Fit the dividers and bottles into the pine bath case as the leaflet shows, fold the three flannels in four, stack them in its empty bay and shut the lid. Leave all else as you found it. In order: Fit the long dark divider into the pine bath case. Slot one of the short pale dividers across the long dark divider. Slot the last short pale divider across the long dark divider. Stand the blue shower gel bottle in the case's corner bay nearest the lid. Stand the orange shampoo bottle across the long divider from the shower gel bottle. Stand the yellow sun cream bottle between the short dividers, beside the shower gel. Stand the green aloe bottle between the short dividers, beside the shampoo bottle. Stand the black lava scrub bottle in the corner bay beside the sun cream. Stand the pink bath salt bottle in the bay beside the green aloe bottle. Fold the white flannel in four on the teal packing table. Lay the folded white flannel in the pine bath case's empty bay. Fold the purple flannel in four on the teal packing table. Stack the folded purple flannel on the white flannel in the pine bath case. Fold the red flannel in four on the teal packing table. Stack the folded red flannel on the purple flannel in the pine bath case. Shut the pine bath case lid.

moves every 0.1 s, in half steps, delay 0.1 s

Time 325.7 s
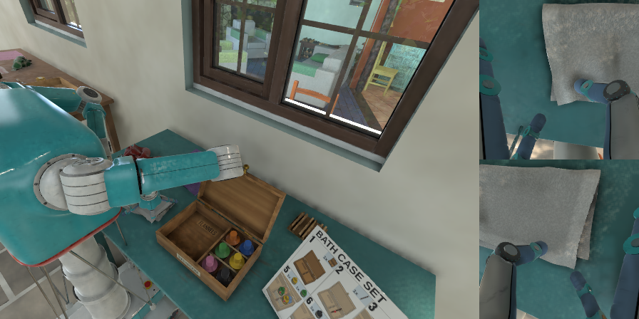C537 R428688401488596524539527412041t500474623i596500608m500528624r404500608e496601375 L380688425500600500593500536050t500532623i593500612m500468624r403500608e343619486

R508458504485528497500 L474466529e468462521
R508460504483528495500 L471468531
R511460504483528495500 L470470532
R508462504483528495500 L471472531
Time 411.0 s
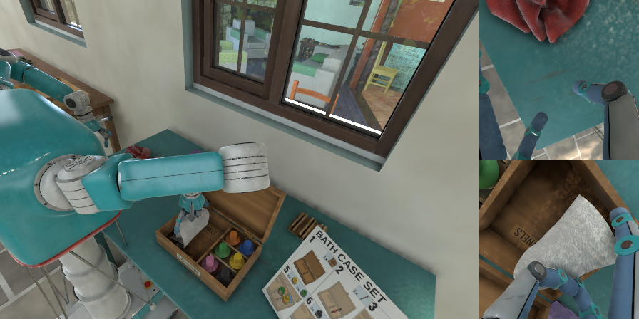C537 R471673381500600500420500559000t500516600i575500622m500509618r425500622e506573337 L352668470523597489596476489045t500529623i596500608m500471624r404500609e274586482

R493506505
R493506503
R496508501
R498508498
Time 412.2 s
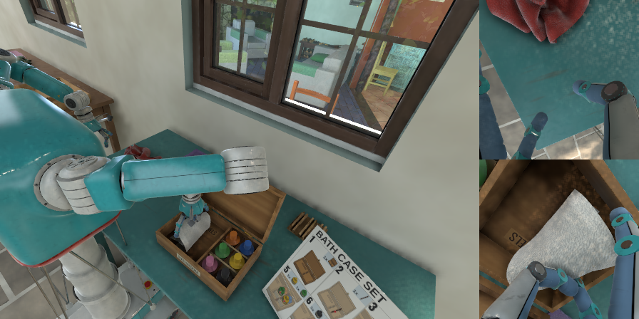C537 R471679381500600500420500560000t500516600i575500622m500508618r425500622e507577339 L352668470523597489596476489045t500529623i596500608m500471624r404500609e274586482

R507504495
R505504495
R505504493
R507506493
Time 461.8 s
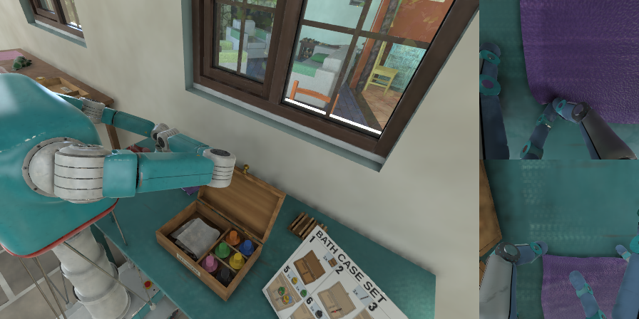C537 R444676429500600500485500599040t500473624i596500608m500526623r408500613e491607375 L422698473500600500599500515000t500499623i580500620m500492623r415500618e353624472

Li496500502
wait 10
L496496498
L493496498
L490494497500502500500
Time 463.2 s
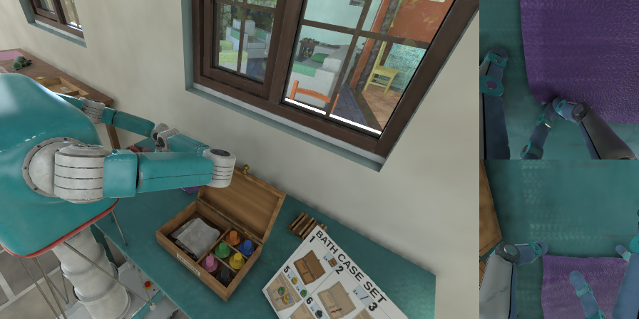C537 R444676429500600500485500599040t500473624i596500608m500526623r408500613e491607375 L422698473500600500599500515000t500499623i576500622m500492623r415500618e352624472

L485488496t500479483
L478488494
L470492493
L463496490
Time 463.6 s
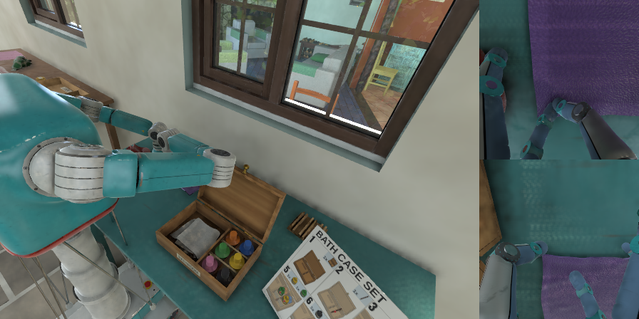C537 R444676429500600500485500599040t500473624i596500608m500526623r408500613e491607375 L419697472500600500599500515000t500499622i576500622m500492623r415500618e349624474

L462496488
L463498490
L466498491
L471498491
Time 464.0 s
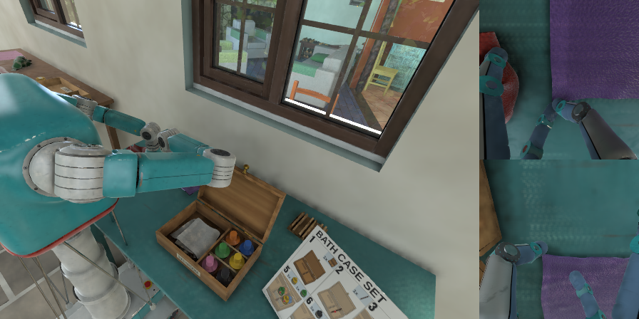C537 R444676429500600500485500599040t500473624i596500608m500526623r408500613e491607375 L412696470500600500599500515000t500499622i576500622m500492624r415500618e341625477

L477498492
L484496495
L490496497
hold
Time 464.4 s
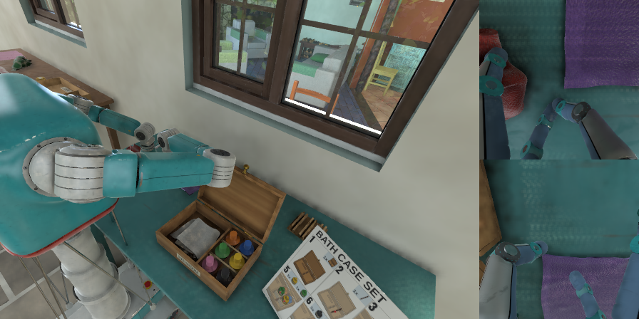C537 R444676429500600500485500599040t500473624i596500608m500526623r408500613e491607375 L407696469500600500599500515000t500499622i576500622m500492624r415500618e337625479

hold
L499498498
hold
Lt500480484
L499496498t500490491i505500497m500521484r497500498
L500494500t500511499i512500494m500499495r496500497
L503490500t500525501i516500491m500483500r491500493
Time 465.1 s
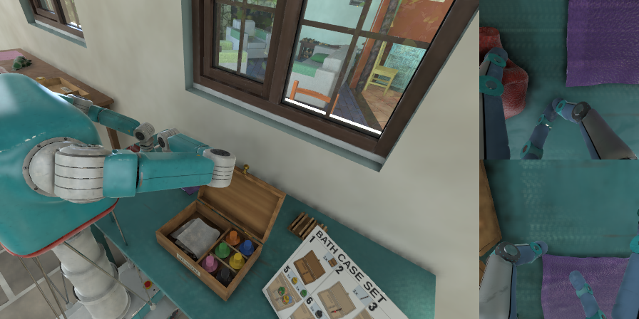C537 R444676429500600500485500599040t500473624i596500608m500526623r408500613e491607375 L406696469500600500599500514000t500499622i576500621m500492623r415500617e336625479

L504486499t500524501i514500491m500480501
L506482498t500519501r493500494
L507478500t500509500r494500495
L511480502i503500497r497500497
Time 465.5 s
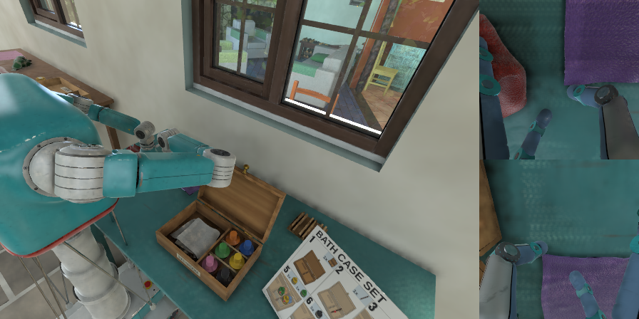C537 R444676429500600500485500599040t500473624i596500608m500526623r408500613e491607375 L407694469500600500599500515033t500524623i592500612m500477623r408500612e337624479

L512484503i503500497r497500497
L517488503i503500497r498500498
L521492502i502500498r498500498
L522496503
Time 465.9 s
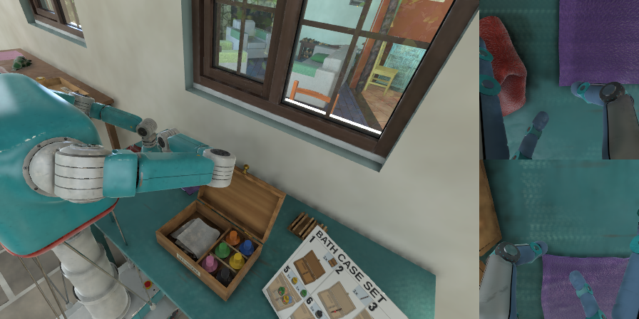C537 R444676429500600500485500599040t500473624i596500608m500526623r408500613e491607375 L410691470500600500599500515041t500527623i592500612m500473623r405500610e339622480

L524498505i502500498
L524498505i504500496
L521498505
L518502504
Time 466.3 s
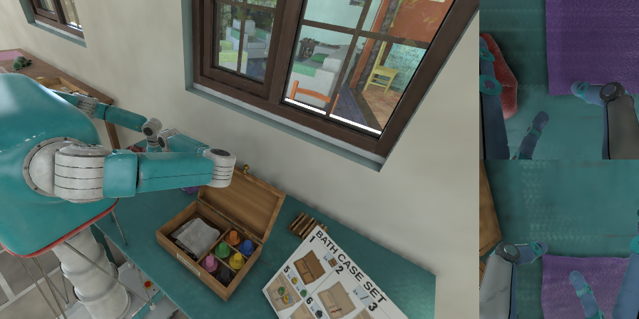C537 R444676429500600500485500599040t500473624i596500608m500526623r408500613e491607375 L415691471500600500599500514041t500527623i591500613m500473623r404500609e345622478

L516506501
L511506502
L507506500
L503504500502500499500
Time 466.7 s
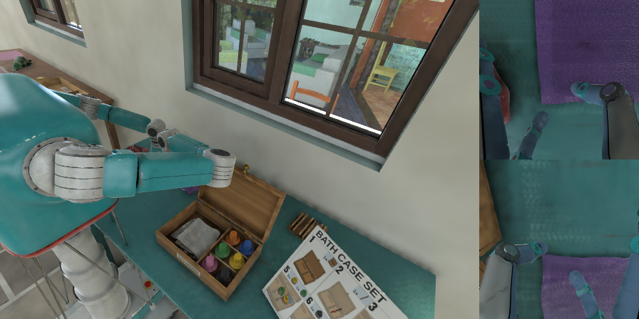C537 R444676429500600500485500599040t500473624i596500608m500526623r408500613e491607375 L419692472500600500599500514041t500527623i592500612m500473623r404500608e348622476

L502502499
hold
hold
hold
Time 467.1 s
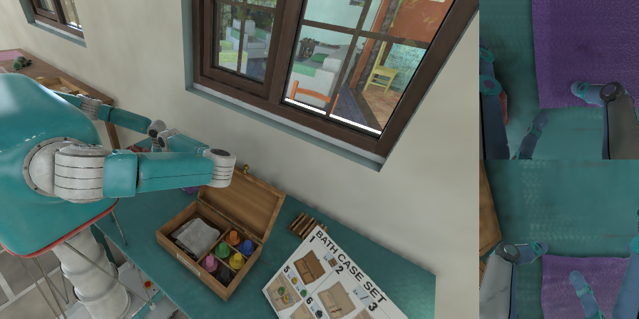C537 R444676429500600500485500599040t500473624i596500608m500526623r408500613e491607375 L419694472500600500599500514041t500527623i592500612m500473623r404500608e349622476

L499498498
L499500498
L500504500499500498500
L500506500
L500508497500500497500
L500512497
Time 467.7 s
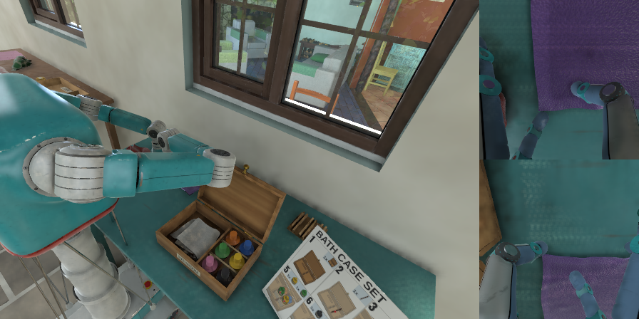C537 R444676429500600500485500599040t500473624i596500608m500526623r408500613e491607375 L420695472501600500599499514041t500527623i592500612m500473623r404500608e349623475

L499510498500500497500
L500508500
L500504500
hold
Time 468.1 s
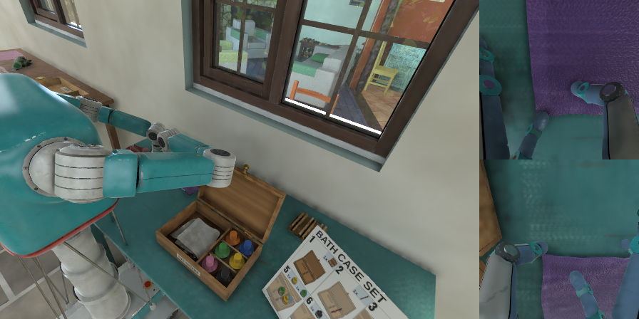C537 R444676429500600500485500599040t500473624i596500608m500526623r408500613e491607375 L420697472503600500599497514041t500527623i592500612m500473623r404500608e348624475

L499498498
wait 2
L499498498
L499500498
L499502498
L499502498
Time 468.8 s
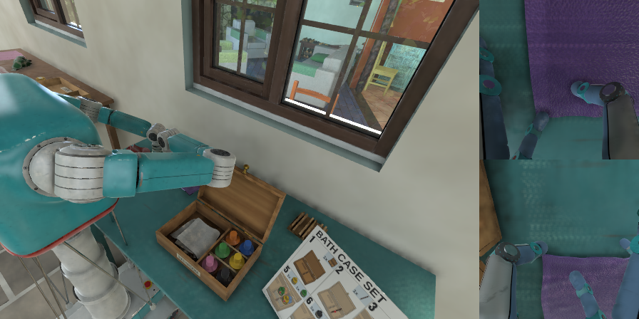C537 R444676429500600500485500599040t500473624i596500608m500526623r408500613e491607375 L420698472502600500599497514041t500527623i592500612m500473623r404500608e349624474

L499502498m500499501
hold
L499502498
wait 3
L500504500t500496500m500504500
L502502499
L503502500t500496500
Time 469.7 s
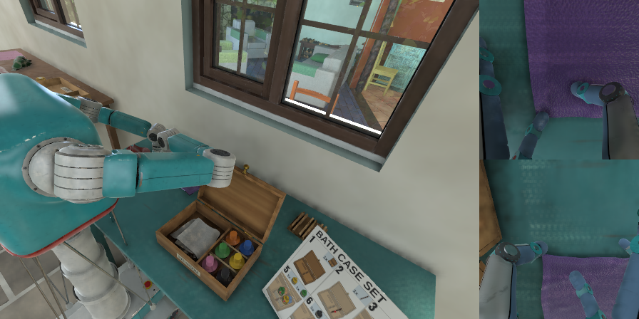C537 R444676429500600500485500599040t500473624i596500608m500526623r408500613e491607375 L420698472502600500599498515038t500526623i592500612m500474623r404500608e349624474

L503502500t500496500m500504500
L503502500t500496500
L503502500t500496500m500503501
L503502500t500496500m500503501
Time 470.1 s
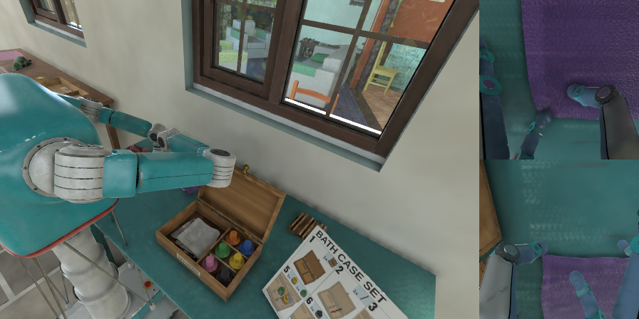C537 R444676429500600500485500599040t500473624i596500608m500526623r408500613e491607375 L421698472502600500599498514029t500521623i592500612m500478622r404500608e350624474

Lt500496500m500503501
L502502499t500496500m500504500
L504502499t500496500m500504500
Lt500496500m500504500
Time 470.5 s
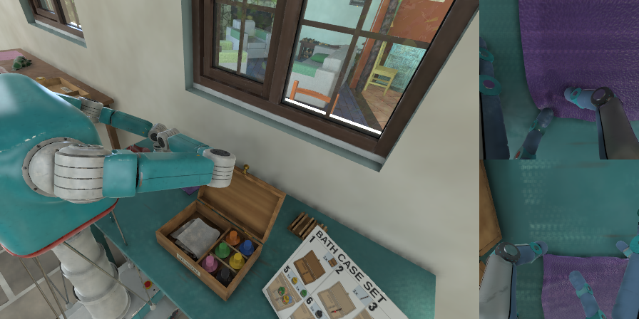C537 R444676429500600500485500599040t500473624i596500608m500526623r408500613e491607375 L422698472502600500599498515022t500517623i592500612m500482622r404500608e350624473

L502502499t500496500m500503501
L502502499t500496500m500503501
Lt500496500m500503501
L499504498t500496500m500504500
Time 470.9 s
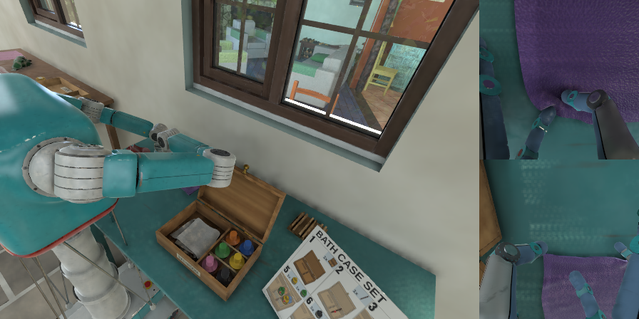C537 R444676429500600500485500599040t500473624i596500608m500526623r408500613e491607375 L423698472503600500599497514013t500513623i592500612m500486623r404500608e351624473

Lt500495500m500504500
Lt500495500m500504500
Lt500495500m500504501
Lt500495500m500504501
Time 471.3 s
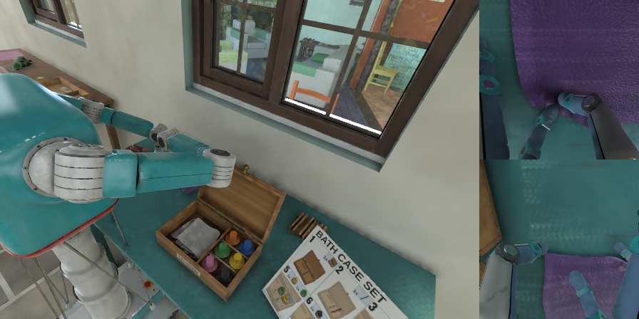C537 R444676429500600500485500599040t500473624i596500608m500526623r408500613e491607375 L423698472503600500599497514004t500508623i592500612m500490623r404500608e351624473

Lt500495500m500504500
Lt500499499m500502499
L497504500t500489494i503500497m500515492r502500502
Lt500481487i501500500m500526482r504500503
L497502500t500476482i498500502m500532474r505500504
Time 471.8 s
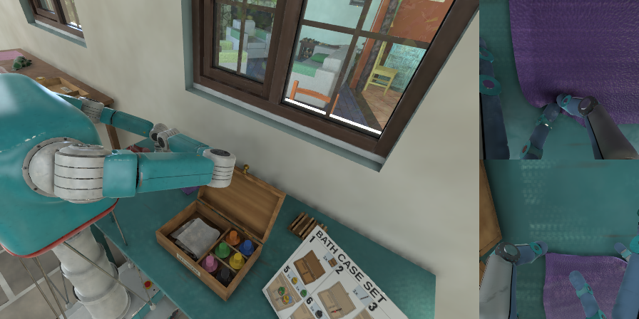C537 R444676429500600500485500599040t500473624i596500608m500526623r408500613e491607375 L423698472503600500599497514000t500506624i592500612m500492623r405500609e351624473

Lt500477483i496500503r505500504
Li495500504m500531475r505500504
Li495500504r505500504
Li495500503r506500504
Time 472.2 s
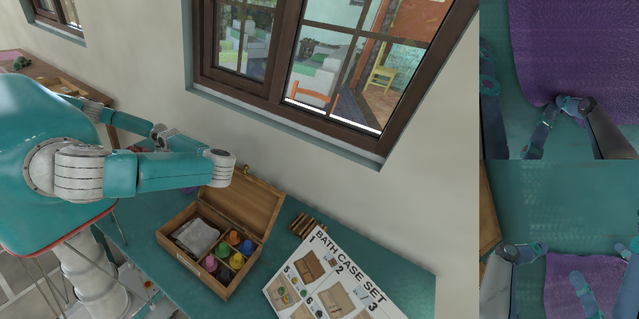C537 R444676429500600500485500599040t500473624i596500608m500526623r408500613e491607375 L423698472503600500599497514000t500505623i589500615m500493623r410500614e351624473

Li497500502r506500504
Lr506500504
Li497500502r506500503
Lr506500503
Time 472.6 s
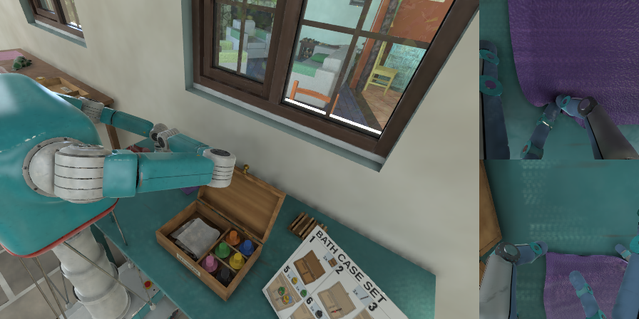C537 R444676429500600500485500599040t500473624i596500608m500526623r408500613e491607375 L423698472503600500599497514000t500505623i585500617m500493623r417500618e351624473

L499498498i498500501r505500503
L497498500r505500502
L494494499
L494490499500498503500i498500501
L494486499
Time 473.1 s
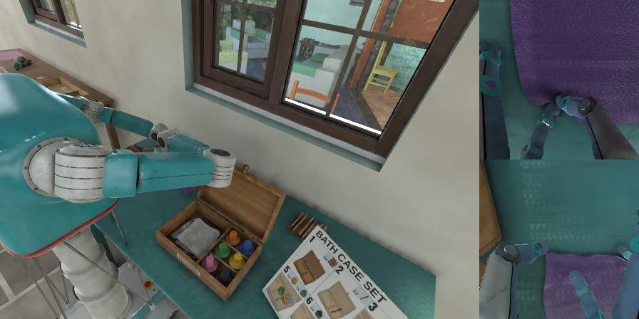C537 R444676429500600500485500599040t500473624i596500608m500526623r408500613e491607375 L422698472502600500599498515000t500505623i582500619m500493623r425500622e351624473

L498482497i497500501
L496484498501500502500i498500501
L497488500i498500501
Li497500501
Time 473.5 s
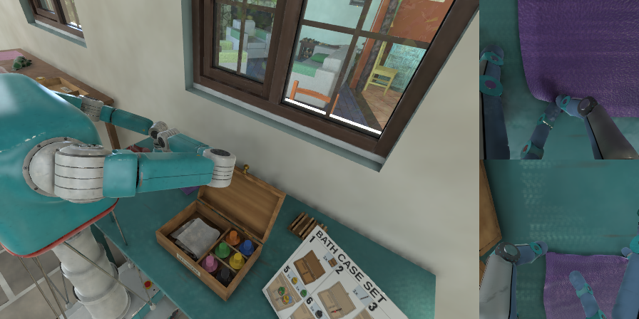C537 R444676429500600500485500599040t500473624i596500608m500526623r408500613e491607375 L421695472500600500599499515000t500505623i579500620m500494623r425500622e351623474

hold
hold
L498496497i498500501
L495496496
L488498494
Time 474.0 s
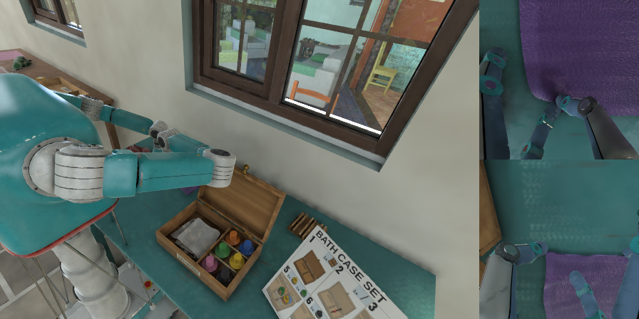C537 R444676429500600500485500599040t500473624i596500608m500526623r408500613e491607375 L421695472500600500599500515000t500505623i576500622m500494623r425500622e351622475

L482498493
L478498491
L474498489498500501500
L472498489
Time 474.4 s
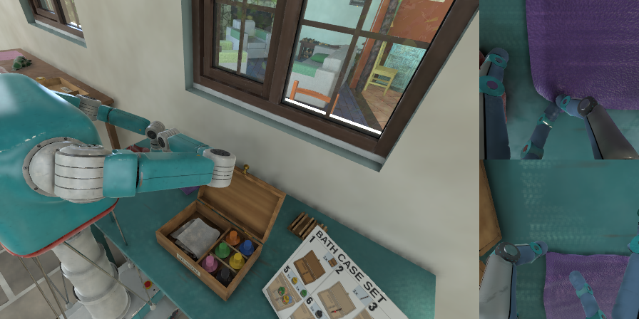C537 R444676429500600500485500599040t500473624i596500608m500526623r408500613e491607375 L418695471500600500599500515000t500505623i575500622m500494623r425500622e348623476

L469498488
L469498488
L472498489
L477498489
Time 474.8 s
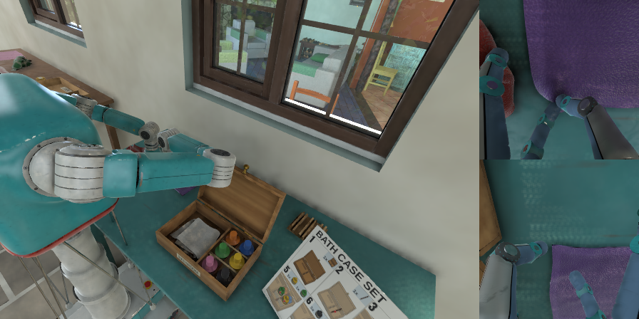C537 R444676429500600500485500599040t500473624i596500608m500526623r408500613e491607375 L411695469500600500599500515000t500505623i575500622m500494623r425500622e342624478

L481498491
L486498495
L492498496
hold
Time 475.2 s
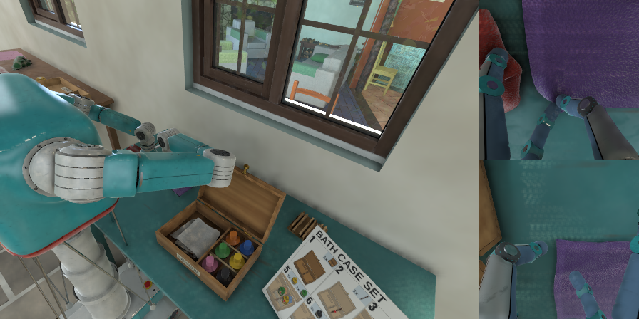C537 R444676429500600500485500599040t500473624i596500608m500526623r408500613e491607375 L408695467500600500599500515000t500505623i575500622m500494623r425500622e338624479

L499496498
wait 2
R498500501m500501500
R500502503
R500508507
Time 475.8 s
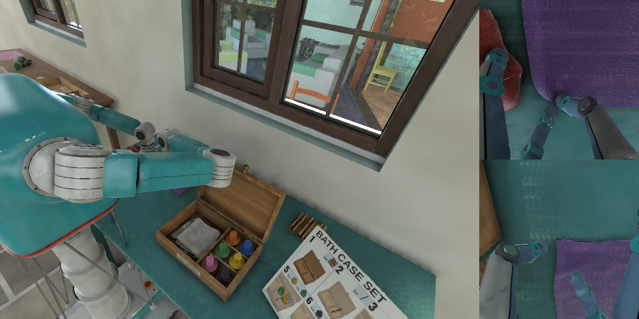C537 R444676429500600500485500599040t500473624i596500608m500527623r408500613e491607375 L408695467500600500599500515000t500505623i575500622m500494623r425500622e338624479

R501512512 L499498498
R501516514
R501520519
R504524522
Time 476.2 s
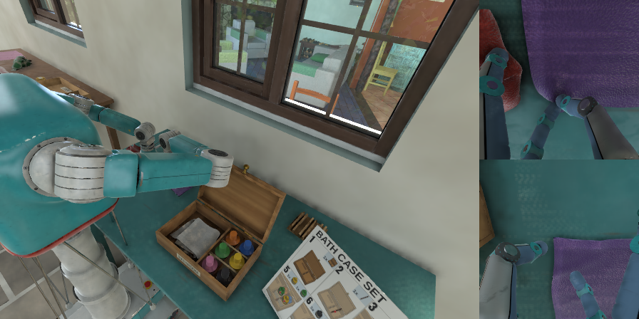C537 R445680432500600500485500599041t500473624i596500608m500527623r408500613e489608377 L408695467500600500599500515000t500505623i575500622m500494623r425500622e338624479

R502526523500500500500
R502528523
R503530520
R503530518503500500500
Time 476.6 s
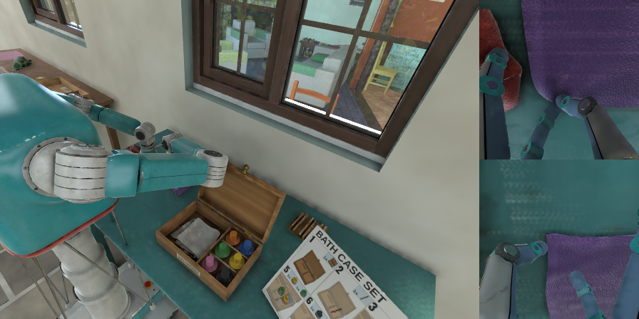C537 R446686437500600500485500599041t500473624i596500608m500527623r408500613e486611379 L408695467500600500599500515000t500505623i575500622m500494623r425500622e338624479

R502532513
R500532510503500500500
R499530506503500500500
R500524503
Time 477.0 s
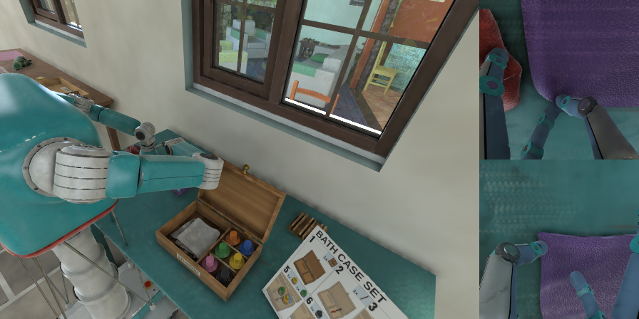C537 R446693440499600501485499599041t500473624i596500608m500527623r408500613e482615381 L408695467500600500599500515000t500505623i575500622m500494623r425500622e338624479

R498518501
R500512500
R499506498
R499502498
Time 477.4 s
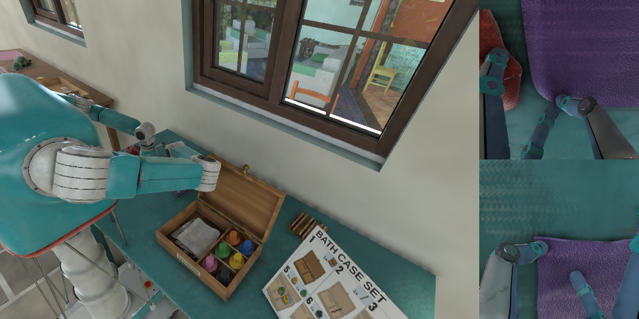C537 R446698440500600502485498599041t500473624i596500608m500527623r408500613e481618381 L408695467500600500599500515000t500505623i575500622m500494623r425500622e338624479

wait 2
R499496498
hold
R499498498
R499502498
R499504498
